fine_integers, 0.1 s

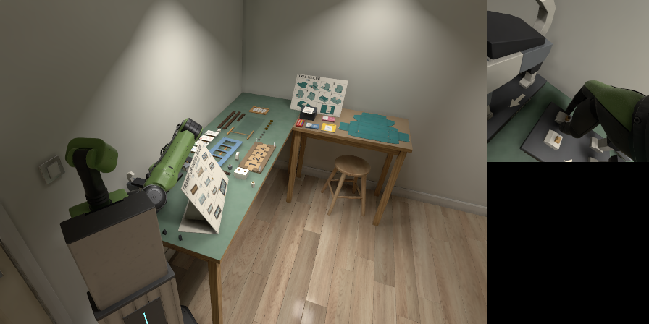R 504 -345 46, -2 -1 -100, 82 57 -2, 7, tips 16 32 124, 16 62 126, 7 45 63, -11 43 55. Base. Camera -801 66 1072, 65 -50 -57, -60 -80 2
50425,-34483,4643,-14563,-27703,310,674,1564,3154,12444,1629,6151,12564,693,4506,6306,-1073,4347,5531,0,0,0

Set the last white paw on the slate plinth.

50430,-34526,4327,-14835,-27628,468,0,1642,4274,12140,1760,5001,12210,691,4507,6298,-1076,4350,5524,-7,0,-1
